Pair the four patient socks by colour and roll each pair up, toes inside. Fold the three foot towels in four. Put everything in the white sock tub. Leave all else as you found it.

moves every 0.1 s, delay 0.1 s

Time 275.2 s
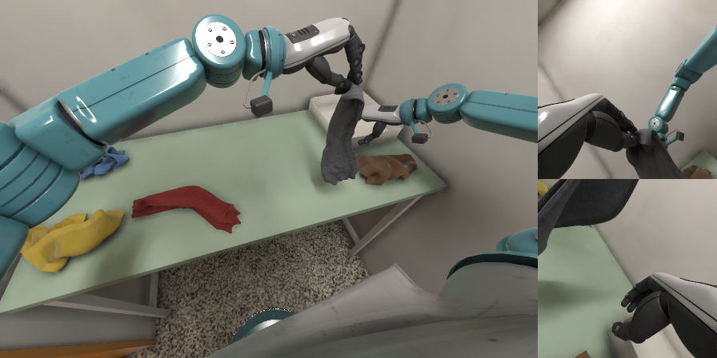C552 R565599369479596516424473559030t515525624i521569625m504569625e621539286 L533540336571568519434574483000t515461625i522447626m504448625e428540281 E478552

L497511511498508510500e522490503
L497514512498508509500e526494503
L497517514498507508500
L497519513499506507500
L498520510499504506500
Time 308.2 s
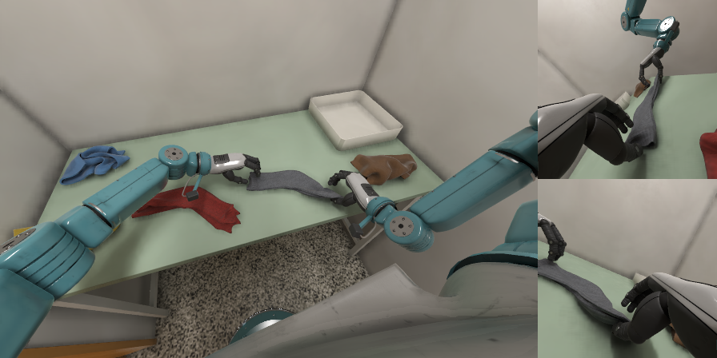C552 R547617327463583542501455589031t515524624i521570625m504570625e610537301 L484617340547587516418550471031t515476624i521430625m504430625e418572263 E478552

R500500499
hold
hold
hold
Le502505498
Le505510496
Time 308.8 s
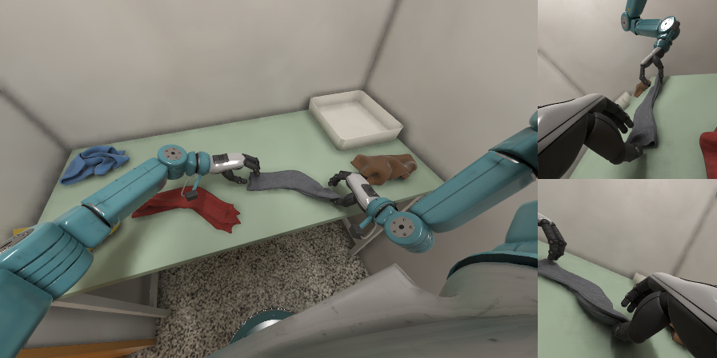C552 R547617327463583542501455589031t515524624i521570625m504570625e610537301 L484617340547587516418550471030t515476624i521431625m504430625e417572263 E478552

Le507513495
Le508513495
R500499499500499500500 L499499500e507511495
R502495495501498499500e504494497 L497493499
R505491490501496498500 L495487497
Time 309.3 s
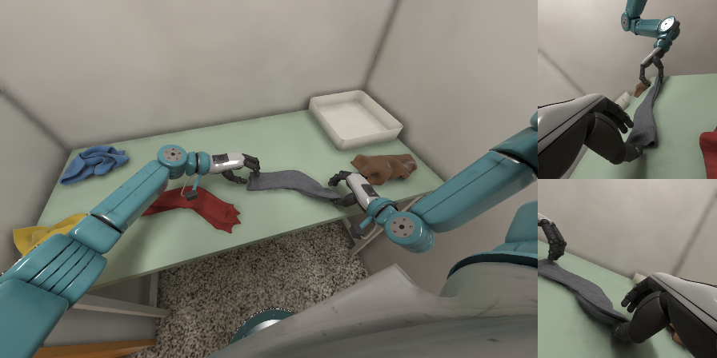C552 R545618331463583542501455589031t515524624i521570625m504570625e608538304 L483618344547587516418550472030t515476624i521431625m504430625e419579266 E478552

R508486485501493497500e514483484 L491480495
R508483483500492496500e506473491 L490477494e488497497
R507485489500491495500 L492482495500499500500e485497494
R505490498500492495500 L495491495500498499500e487498494
R503496502 L497497495500497499500e488501494
